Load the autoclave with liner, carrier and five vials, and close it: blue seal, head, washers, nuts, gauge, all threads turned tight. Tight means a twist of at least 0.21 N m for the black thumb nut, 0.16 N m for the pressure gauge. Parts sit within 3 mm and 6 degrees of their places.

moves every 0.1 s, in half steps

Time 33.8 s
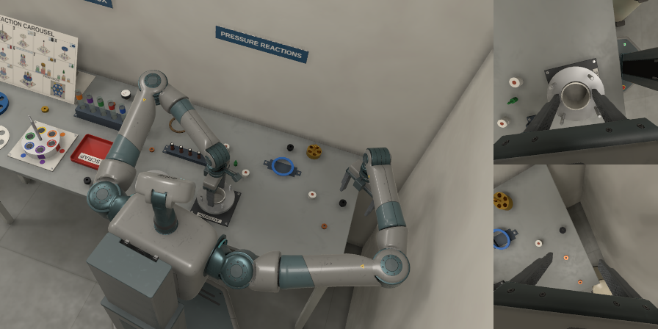C556 R622859458500600500561500421099e622807374 L497890478500600500459500409081e439807537

R477510583500486500500e496476583 L496476501
R472522605500482500483 L493452506
R467532620500480498500 L487424513
R466538626500478498483 L478410523
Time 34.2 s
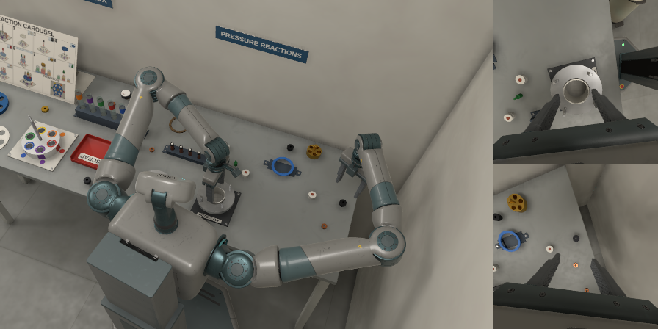C556 R618863476500600499569499428063e621804389 L496882479500600500459500409080e437803537

R465540629502478500500 L461412545
R465542629502478500483 L445426565e393470507
R465542629502478500500e467508628 L428446583e372488512
R465542631502478500483e459510632 L420462591e363504510
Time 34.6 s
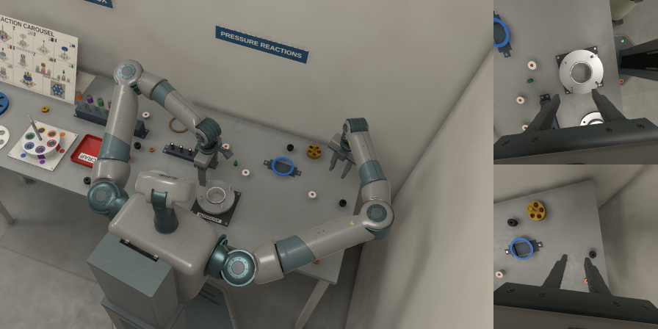C556 R612870498499600499578500437029e617805410 L487870490500600500459500409080e420797537

R465542629502478500500 L412472595e358516507
R465542631502478500500 L409476596e359522500
R467542628502478498500 L406476593e361526494
R467540628502478498500 L403476591e368526486
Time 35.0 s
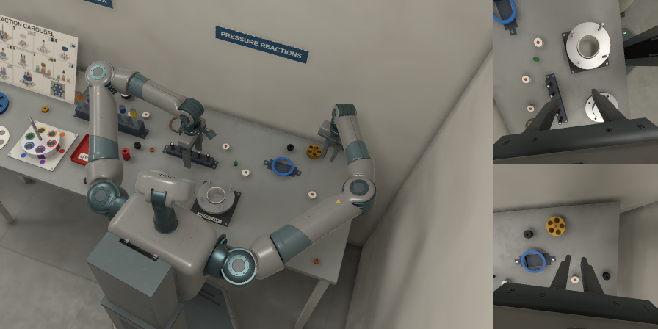C556 R607878520499600498585500448026e608807432 L473866506500600499459500409080e396799538

R468540622502478498500 L401476588e371526479
R470538615502480500500 L399476588e377524472
R476532595504484499500 L398476584
R481524574504488499500 L397478580
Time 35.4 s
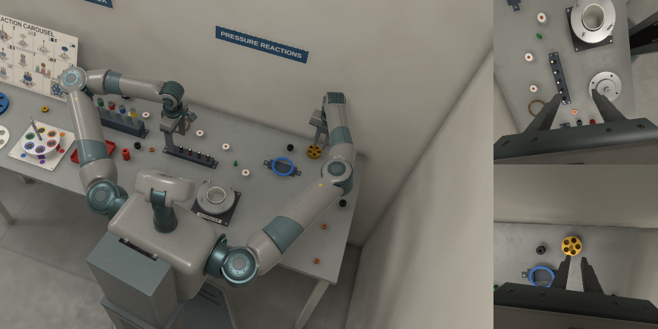C556 R602884538499600499590500457026e595813452 L456863521500600499459500409080e374804533

R489512543503492497500 L401478573
R496504519 L408478565
L422482554
L437486540
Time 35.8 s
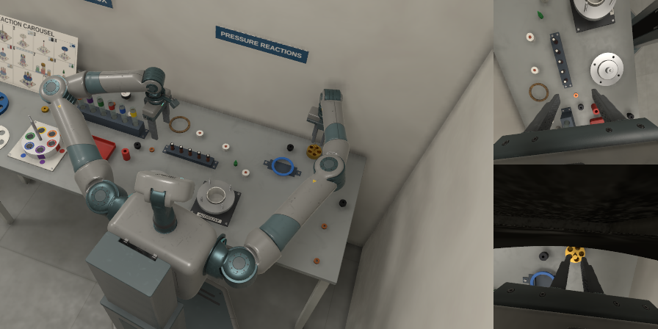C556 R601886543500600499592500460026e590816458 L441859532500600500459500409080e359808527

R502500498500500500500 L462492523
L482494510
hold
R499498496
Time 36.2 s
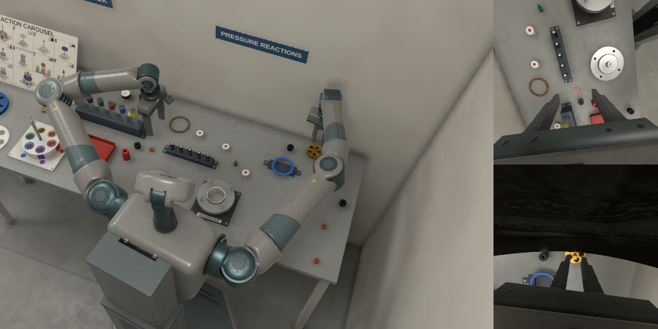C556 R601886543500600499592499460026e590816458 L437859535500600500459500409080e355810525

hold
hold
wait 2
R503498495 L503498495
R505498495 L505498495
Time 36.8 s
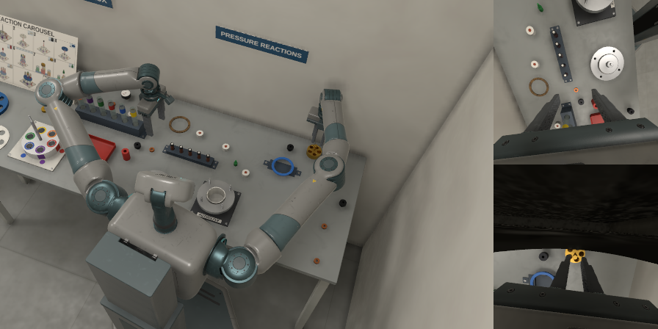C556 R601886543500600499592499460026e590816458 L437859535500600500459500409080e355810525

hold
hold
hold
hold
R496516499
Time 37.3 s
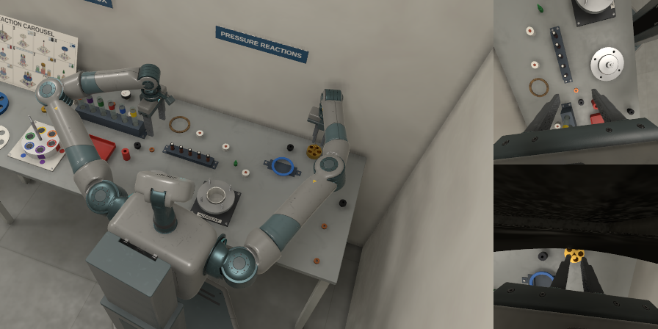C556 R602886543500600499592499460026e590816458 L437859535500600500459500409080e355810525

R494532499
R492542500
R496538499
R497526497
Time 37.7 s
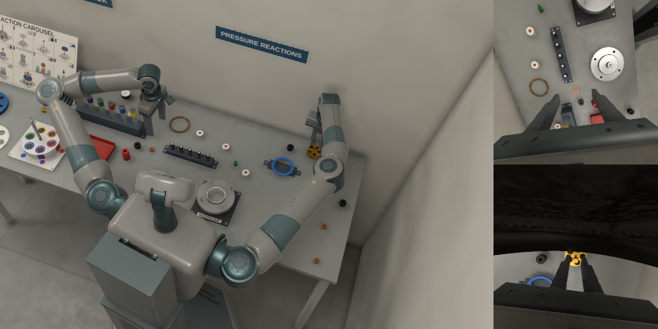C556 R601892543500600499592499460026e590819458 L438859535500600500459500409080e355810525

R499514496500500500474
R501508496
hold
hold
R499498496
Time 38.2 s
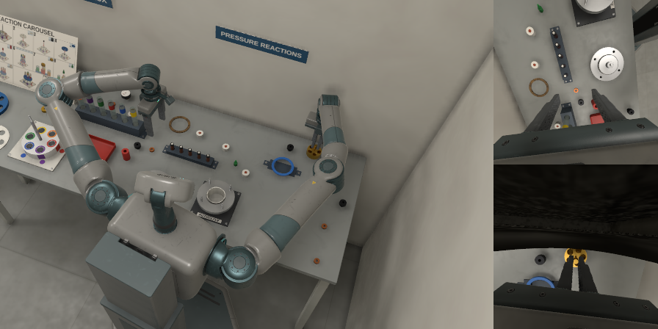C556 R600893543500600499592499460012e590820458 L437859535500600500459500409080e355810525

R494478493
R487454488
R468428476
R447416463
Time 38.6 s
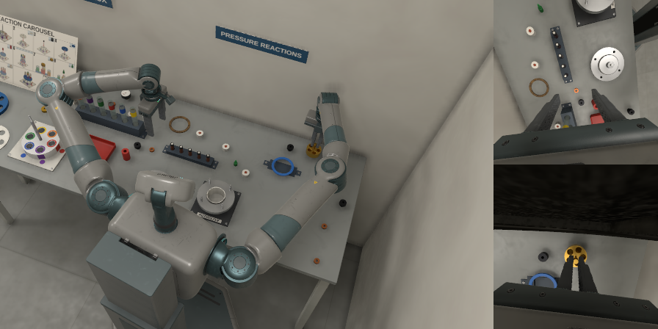C556 R599888542500600499592499460012e592816457 L438859535500600500459500409080e355810525

R422422445
R404436437
R392452430
R385462425e520458461
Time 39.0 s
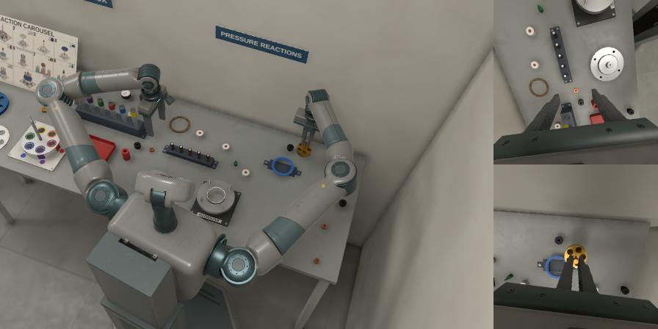C556 R584877533501600500592499460012e597807448 L437859535500600500459500409080e355810525

R383468423e515460464
R382470422e508464474
R382472422498498502500e503468479
R383472423e497470488
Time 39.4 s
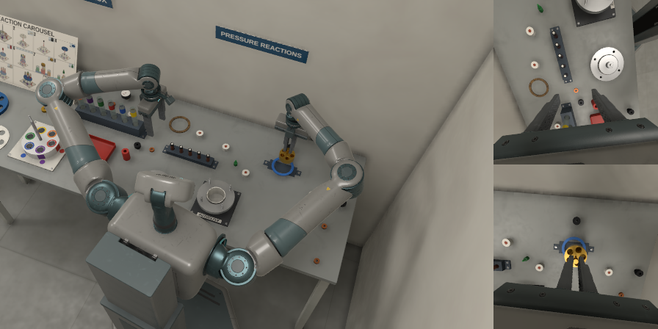C556 R565872520501600500592499460012e599800442 L437859535500600500459500409080e355810525

R383472423e492468493
R383474423e486468501
R383474423e482466504
R381474424e477466509
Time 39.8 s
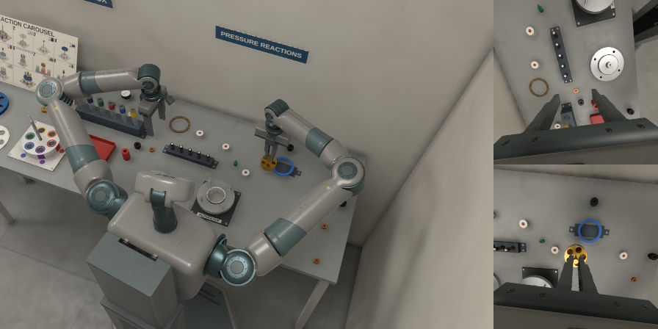C556 R545868508501600500592499461012e598794441 L438859535500600500459500409080e355810525

R383474423e470464515
R383474423e464462520
R383476423e458460524
R381478424e453460529
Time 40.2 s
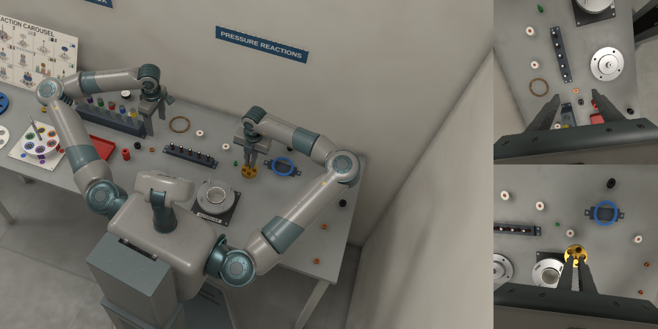C556 R526864496501600500592499461012e592787444 L437859535500600500459500409080e355809525

R381486424e446462532
R383498423e441468538 Le498496500
R394518429e440480544
R409538440498498502500e445494547
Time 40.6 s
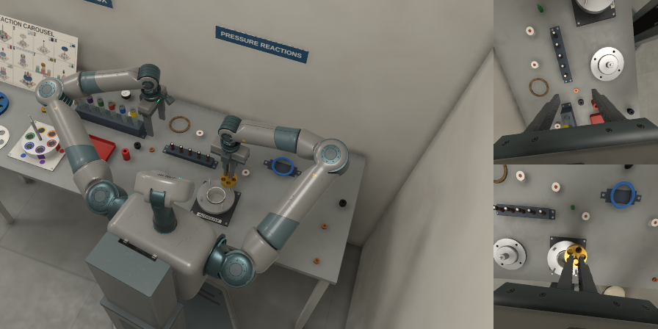C556 R507863484501600500592499461012e582781449 L437859535500600500459500409080e355809525

R433550455
R454552469
R475536481 L502498498
hold
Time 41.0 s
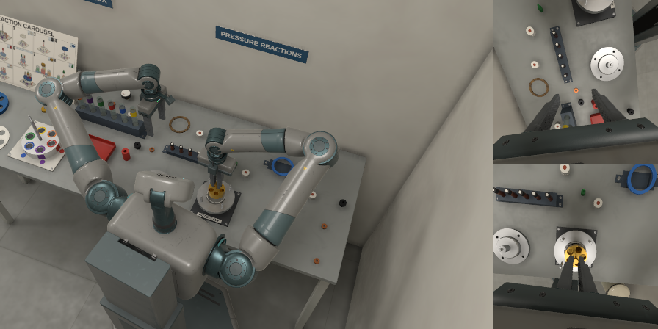C556 R497872478500600499592499461012e576782456 L437859535500600500459500409080e355809525

hold
hold
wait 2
R502502500
R504506499502502500500
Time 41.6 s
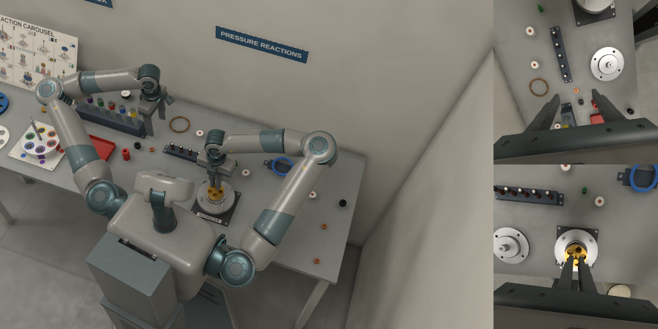C556 R497873478500600499592500461012e576783456 L437859535500600500459500409080e355809525

R504512499
R504514499
R502516498500500500500
R502520498
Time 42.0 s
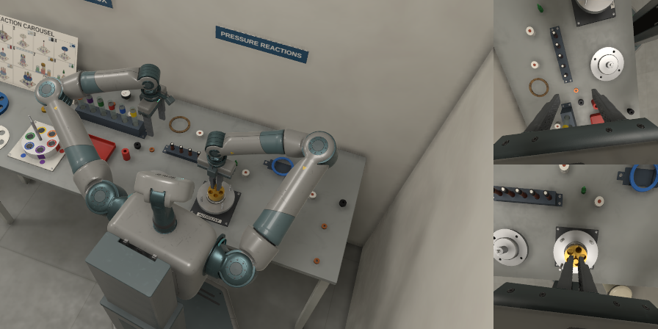C556 R497875478500600500592500461012e576784457 L437859535500600500459500409080e355809525

R501530496
R502540498
R502548498e498528517
R502550498e496528517
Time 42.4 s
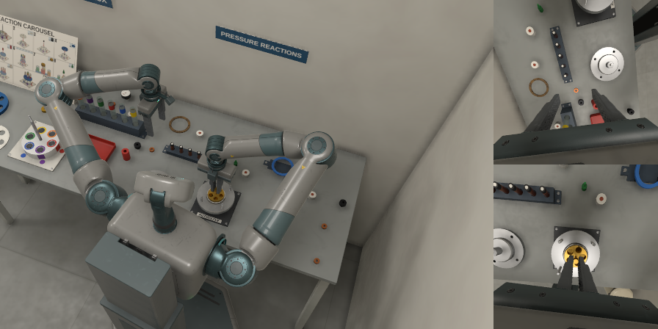C556 R497882478500600499592500461012e576788459 L437859535500600500459500409080e355809525

R499540496
R500526498
hold
R502504498
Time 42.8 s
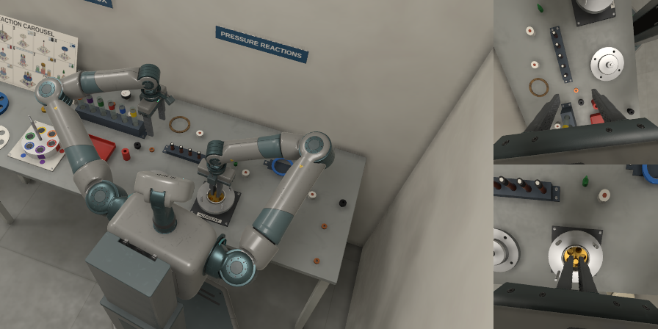C556 R497887478500600499592499461012e575791461 L437859535500600500459500409080e355809525

hold
hold
R502498498500500500512 L525504494500502500482
R502494498 L551512491500502500463
R503472497 L581530484
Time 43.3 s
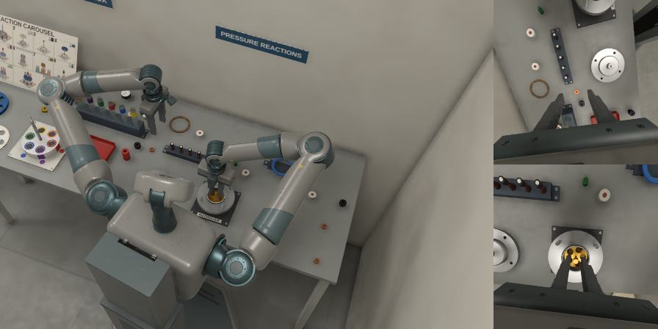C556 R497887478500600499592499461024e575791461 L440860534500600500459500409045e358808527

R508448498500500500512 L600548482500502500480
R522426497 L612562479e601504547
R540418495500502500500 L616570478
R572426494 L618572478
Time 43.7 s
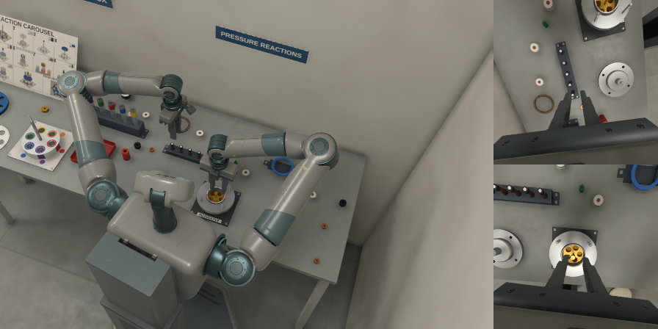C556 R500877478500600499592500461036e579786456 L458869532499600500458499409025e374809534

R603442492500504500500e585488412 L620574478
R627460492500504500500e596504399 L616570478502502498500
R638472492500506500500e597514393 L608566480
R641476491e593524391 L590554482
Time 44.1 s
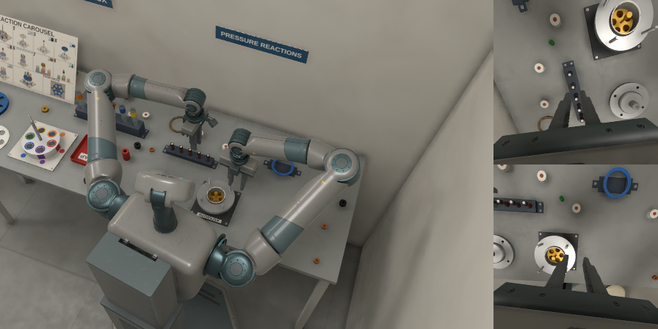C556 R519869477500600499591500458036e594785440 L477881528500600500457500410025e394813540

R641476491500506498500e586528391 L569542487
R642478493500506498500e577532393 L543524491500502498500
R642478493500506498500e565532397
R642478493e556532402
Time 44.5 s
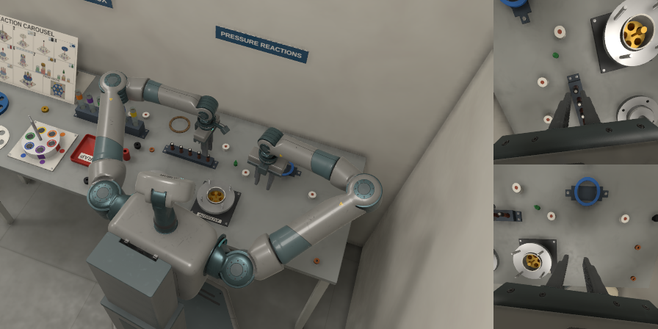C556 R543866476499600499590500455036e607790421 L487887527500600500457500410025e403816542

R642478493502504498500e549532405
R642478493502506498500e540532413
R640478496e534530421
R636478495500506498500e526526433
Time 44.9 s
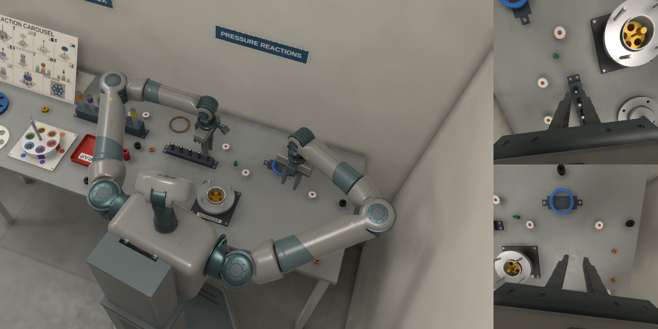C556 R567862475499600500588501453036e615795405 L487887527500600500456500410025e403815542

R626478495e519522445
R605482495500504498500e513516458
R583486496
R551490497
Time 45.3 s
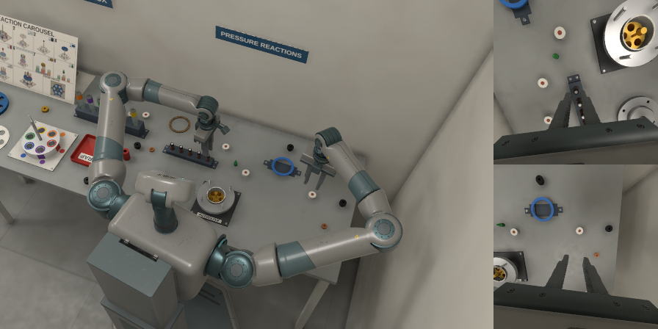C556 R586859474499600499587501451036e618798396 L487887527500600500456500410025e403815542

hold
R504496499500502498500
hold
hold
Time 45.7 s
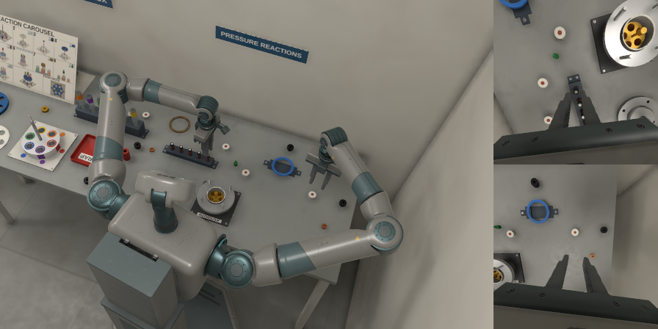C556 R590859474499600499587500450036e619799395 L487887527500600500456500410025e403815542

hold
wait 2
R496498501 L496500501
hold
R496498501
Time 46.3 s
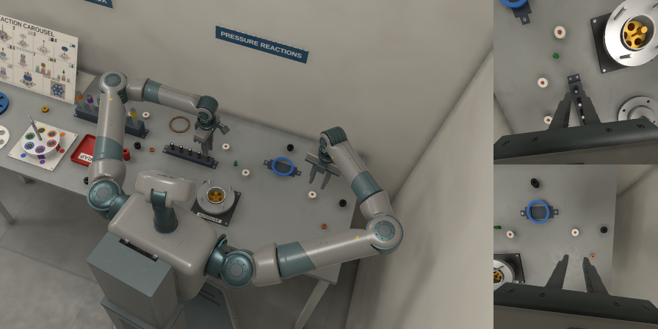C556 R589859475500600499587500450036e618799395 L487887527500600500456500410025e403816542

hold
hold
L495512497
L495526495
L495534495
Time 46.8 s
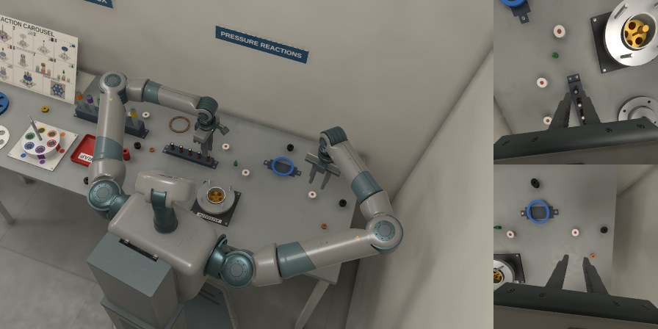C556 R589859475500600499587500450036e618799395 L486889527500600500456500410025e403817542

L495532497
L498522498
R498498498 L498512498500500500485
L498506500
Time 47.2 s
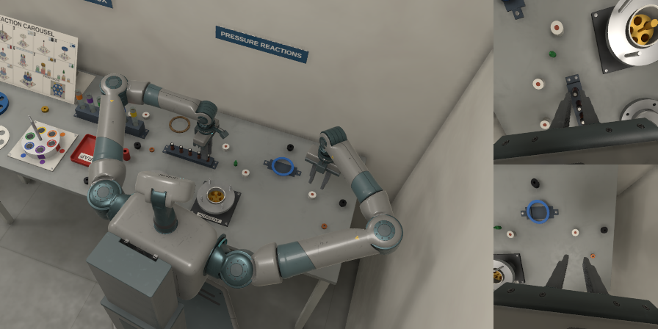C556 R589859475500600499587500450036e618799395 L486893527500600500456500410014e403819543

hold
hold
L498498500502500500494
L498478498
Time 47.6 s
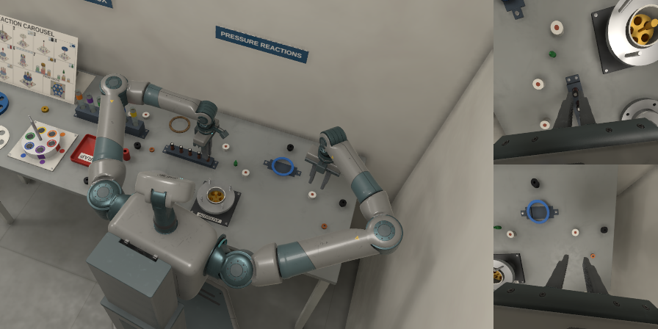C556 R589859475500600499587500450036e618799395 L486894527500600499456500410014e403820543

L499454496e505472497
L499428488500502500500e507458494
L503416475500508500500e510446492
L507418449500518500500e521448491
